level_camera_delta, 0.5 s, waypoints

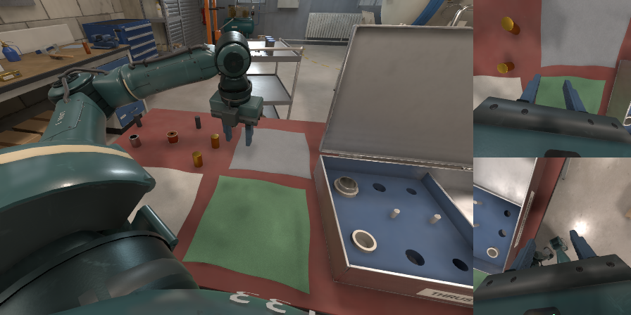R 413 245 -20, 16 98 9, 44 1 -90, 68. L 5 287 420, 6 98 16, 93 1 -38, 45. Base. Head 43 40. Camera 415, 0 64 77, 100 0 0

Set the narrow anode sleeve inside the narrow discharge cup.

R500500500500500500500 L314503560500480500500 B500500500 E500500
